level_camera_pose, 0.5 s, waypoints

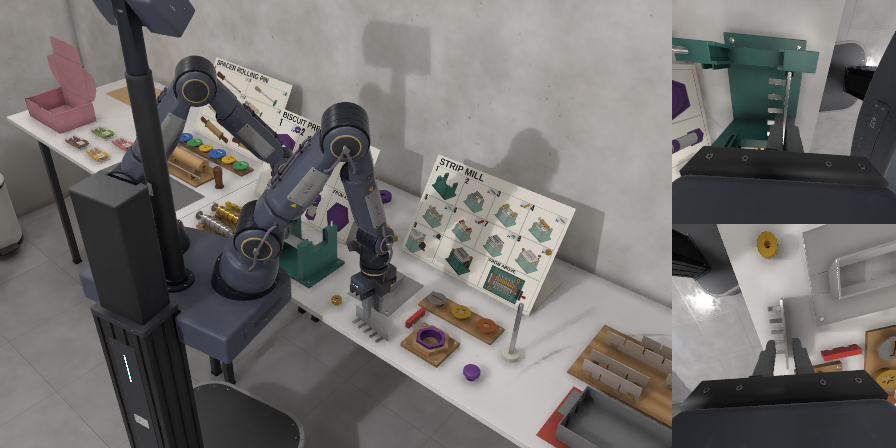R 90 1083 1193, 0 100 0, 78 0 63, 24. L -140 1032 1449, -2 100 2, -67 0 -74, 3. Base. Camera 1148, 0 57 82, 100 0 0
R522771548500600500578500563024 L465758612498600502433500426003 B500500500

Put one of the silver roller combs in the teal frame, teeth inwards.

L465759612498600501433500426014
